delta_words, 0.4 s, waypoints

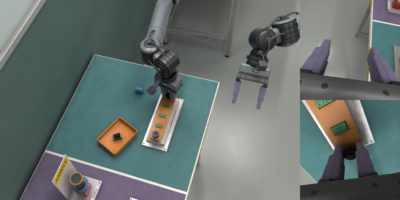R -21 1231 786, 0 100 0, -84 0 54, 25. L 236 1065 639, -24 66 -71, -95 0 32, 68. Base. Camera 1302, -7 85 53, 100 8 0

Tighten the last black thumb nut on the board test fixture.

R right 1 down 1 cw 51 close 10 L right 0 B500500500
